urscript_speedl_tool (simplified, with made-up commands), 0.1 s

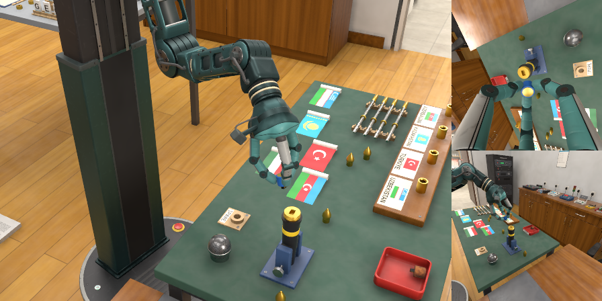R 109 648 822, 21 95 -25, -21 29 93, 18, tips 0 -16 152, 17 10 152, -14 8 152. Camera 870, 0 58 81, 100 1 0

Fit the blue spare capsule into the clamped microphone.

speedl(in_tool([-0.028, -0.070, 0.066, -0.79, 0.27, -0.49]), a=5)
rq_move(250)
set_thumb([0.000, 0.000, 0.000])
set_index([0.000, 0.000, 0.000])
set_middle([0.000, 0.000, 0.000])
